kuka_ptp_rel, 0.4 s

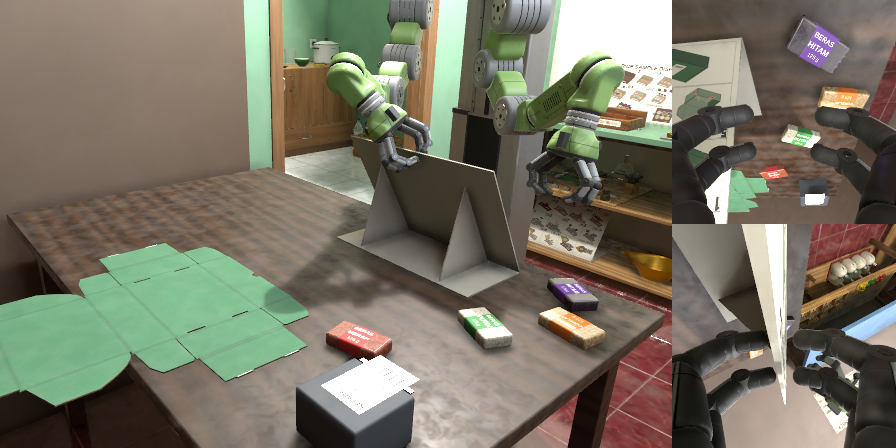R joints -35 29 24 58 101 -140 -72, 411 240 240, -45 53 -72, -88 -10 47, 18, tips 18 -19 130, 18 15 130, -18 15 130, -18 -15 130. L joints 67 -29 72 78 78 -151 -87, 281 511 202, 26 0 -97, 0 100 0, 47, tips 18 31 130, 18 -32 130, -18 -32 130, -18 32 130. Torso joints 710. Base. Camera 1243 1147 544, -52 -78 -35, -83 55 2

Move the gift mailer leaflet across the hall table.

R: GRIP(5.2)
R: SET_thumb({thumb_x 0.0, thumb_y 4.7, thumb_z 0.1})
R: SET_index({index_x 0.0, index_y -5.7, index_z 0.1})
R: SET_middle({middle_x 0.0, middle_y -5.7, middle_z 0.1})
R: SET_ring({ring_x 0.0, ring_y 5.7, ring_z 0.1})
L: GRIP(47.5)
